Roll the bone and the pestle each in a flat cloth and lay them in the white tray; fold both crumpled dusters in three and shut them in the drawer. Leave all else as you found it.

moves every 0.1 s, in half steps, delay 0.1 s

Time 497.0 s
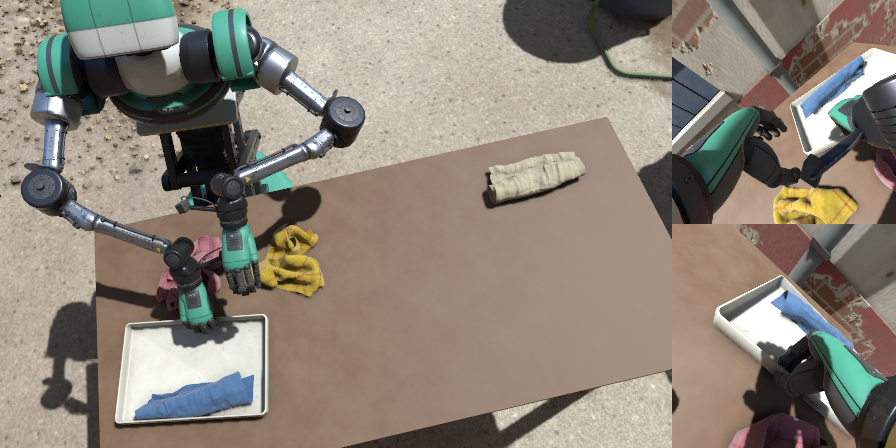C565 R396833340500600497519497402000t516539624i521553626m504552625r488551621l473552609e314766399 L423792355502598483488517598062t515492624i521415625m504415625r487414621l473415610e482770442

R500498500
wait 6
Rt500509497i499495498m500499499
Rt500499500i500499500m500499500
Ri500501500m500501500r500501500l500501500
R502498500t500499500i500501500m500502500r500502500l500502500
Rt500499500i500502500m500503500r500503500l500503500
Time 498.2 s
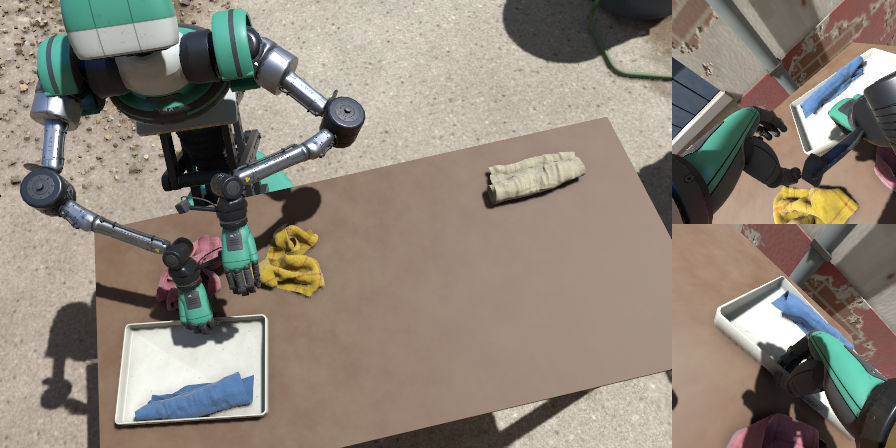C565 R396833340501600497521497402002t516537625i521555626m504553625r488551621l473553609e313766399 L423792355502598483488517598062t515492624i521415625m504415625r487414621l473415610e482770442

Rt500498500i500503500m500503500r500504500l500504500
Rt500492500i500510500m500509500r500511500l500509500
Rt500487500i500512499m500514500l500511501
Rt499484500i500515499r500513501l498518501
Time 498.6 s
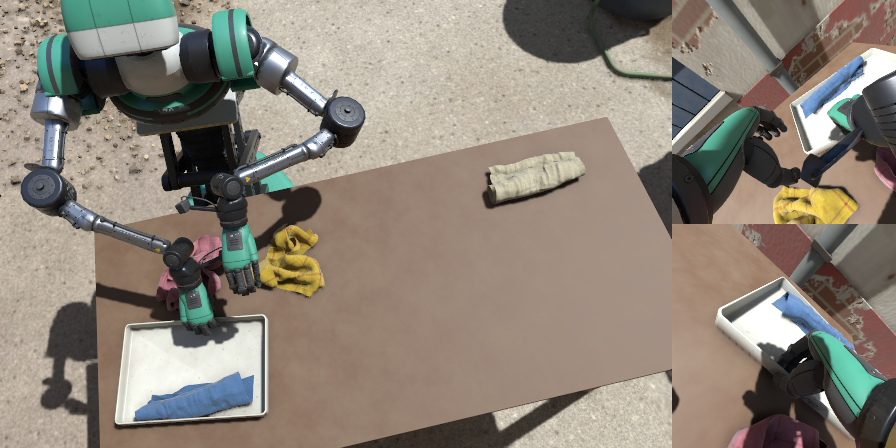C565 R396833340501600497521497402009t516534625i521559626m504558625r487557621l473558609e314766399 L423792355502598483488517598062t515492624i521415625m504415625r487414621l473415610e482770442

Rt499490499m500512500r500510501l499514500
Rt500495500m500507500r500510500
Rr500506500
Rt500499500l500501500
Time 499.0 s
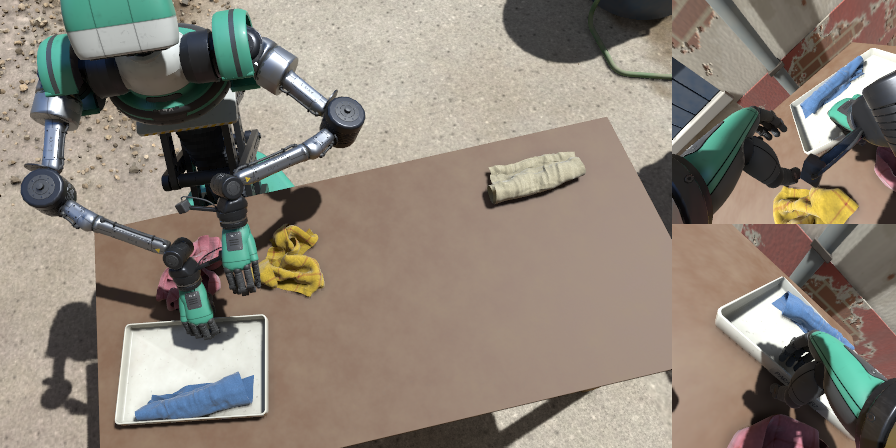C565 R396833340500600497521497402038t515520624i521574625m504573625r487571622l472576609e314766399 L423792355502598483488517598062t515492624i521415625m504415625r487414621l473415610e482770442

Rl500501500
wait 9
R498500500
hold
hold
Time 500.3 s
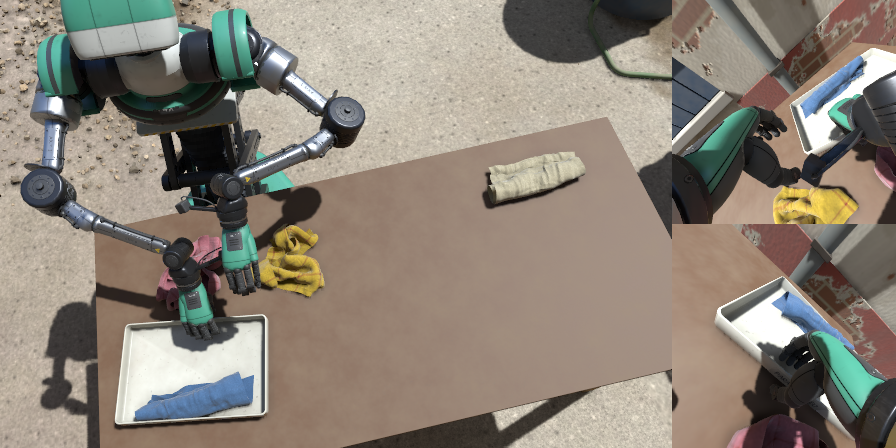C565 R396833340500600497521497402040t515519624i521574625m504574625r487574622l472577609e314766399 L423792355502598483488517598062t515492624i521415625m504415625r487414621l473415610e482770442

hold
R500494502 Lt500504500i500496500m500496500r500496500l499494498
R500488502
R500476500 Ll499494498
R500468500
